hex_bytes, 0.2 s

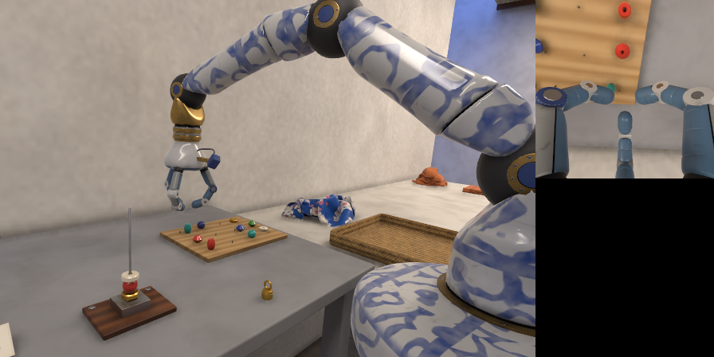R -172 194 699, -1 100 0, -94 -1 -35, 28, tips 0 -22 133, 19 11 133, -19 11 133. Base. Camera 272, 1 16 99, 100 -7 0

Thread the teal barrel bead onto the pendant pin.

6FC79C91D7FA803842CDA800800800800800800800800800800800800
